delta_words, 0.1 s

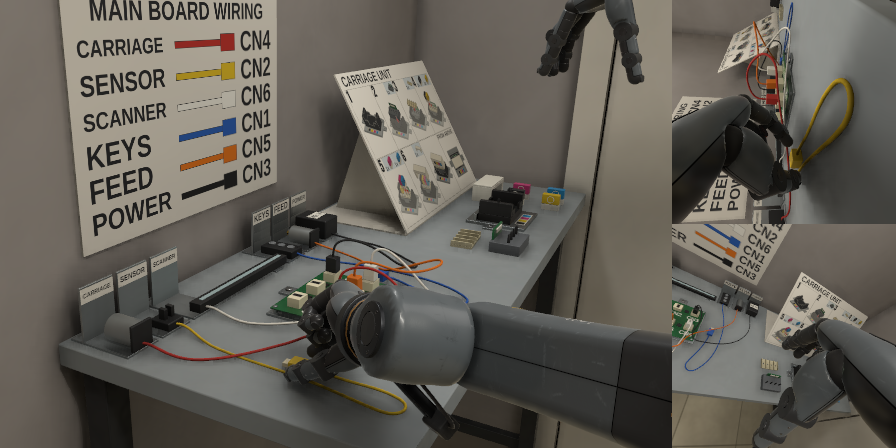R 325 69 876, 0 100 0, -65 0 76, 96, tips 17 -13 122, 29 106 124, 6 107 125, -18 107 121. L -23 356 640, -67 65 37, -29 22 -93, 16, tips 16 -23 124, 26 -69 125, 6 -43 75, -13 -40 67. Base. Camera 378, 1 31 95, 100 -3 0

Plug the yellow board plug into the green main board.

R right 1 L down 1 close 1t500499499i500500500m500500500r500500500 B500500500
